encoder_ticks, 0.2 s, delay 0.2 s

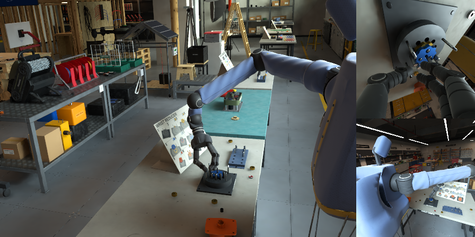R joints 97 54 -119 102 -60 39 -41, 629 -278 91, -39 51 -77, -91 -11 39, 11, tips 0 -17 177, 15 20 178, -15 13 176. Torso joints 772. Base. Camera 282 1134 871, 31 -89 -33, -95 -31 -5
3152,2665,695,3203,1370,2487,1577,11,0,-17,177,15,20,178,-15,13,176,772,0,0,2048

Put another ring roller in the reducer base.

3190,2704,700,3220,1328,2505,1566,14,0,-18,177,15,21,180,-15,15,177,772,0,0,2048
